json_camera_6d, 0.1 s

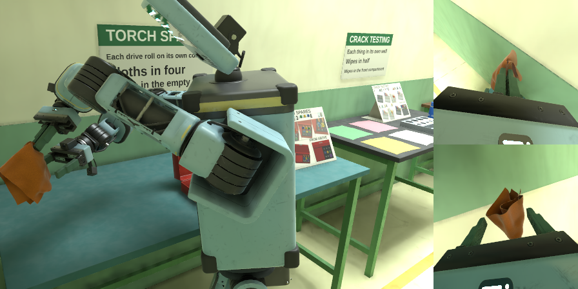R -468 72 948, -39 46 -80, 92 11 -38, 86. L -466 3 895, -30 76 -57, -93 -10 35, 3. Base. Camera 665, 4 -95 -32
{"right": {"position": [-0.468, 0.072, 0.948], "rotation": [0.085, 0.881, 0.466, 0.918, 0.113, -0.380], "gripper": 0.086}, "left": {"position": [-0.466, 0.003, 0.895], "rotation": [-0.213, -0.639, -0.739, -0.931, -0.097, 0.352], "gripper": 0.003}, "base": [0.000, 0.000, 0.000]}

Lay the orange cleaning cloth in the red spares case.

{"right": {"position": [-0.470, 0.072, 0.950], "rotation": [0.085, 0.880, 0.467, 0.918, 0.113, -0.380], "gripper": 0.102}, "left": {"position": [-0.466, 0.003, 0.894], "rotation": [-0.212, -0.639, -0.739, -0.931, -0.097, 0.351], "gripper": 0.000}, "base": [0.000, 0.000, 0.000]}
